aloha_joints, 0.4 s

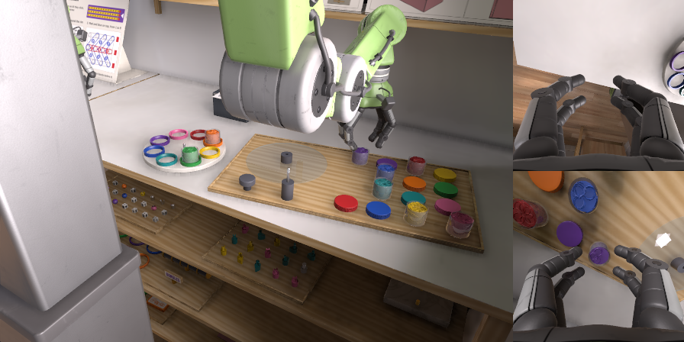R joints -1 12 48 42 134 128 3, 585 -186 865, -1 0 -100, -68 73 0, 46, tips 18 -31 147, 18 31 147, -18 31 147, -18 -31 147. L joints 50 -28 90 48 57 -144 110, 328 495 935, 0 0 -100, 23 -97 0, 40, tips 18 28 147, 18 -28 147, -18 -28 146, -18 28 147. Torso joints 720. Base. Camera -256 -385 1277, 74 43 -52, 51 -86 1
[0.878, -0.481, 1.573, 0.845, 0.994, -2.516, 1.924, 0.32, 0.018, 0.028, 0.147, 0.018, -0.028, 0.147, -0.018, -0.028, 0.146, -0.018, 0.028, 0.147, -0.023, 0.208, 0.835, 0.740, 2.339, 2.238, 0.047, 0.36, 0.018, -0.031, 0.147, 0.018, 0.031, 0.147, -0.018, 0.031, 0.147, -0.018, -0.031, 0.147, 0.720, 0.000, 0.000, 0.000]

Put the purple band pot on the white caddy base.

[0.877, -0.480, 1.573, 0.844, 0.993, -2.516, 1.925, 0.32, 0.018, 0.029, 0.147, 0.018, -0.027, 0.147, -0.018, -0.028, 0.146, -0.018, 0.029, 0.147, -0.025, 0.207, 0.824, 0.746, 2.347, 2.222, 0.057, 0.37, 0.018, -0.031, 0.147, 0.018, 0.031, 0.147, -0.018, 0.031, 0.147, -0.018, -0.031, 0.147, 0.720, 0.000, 0.000, 0.000]
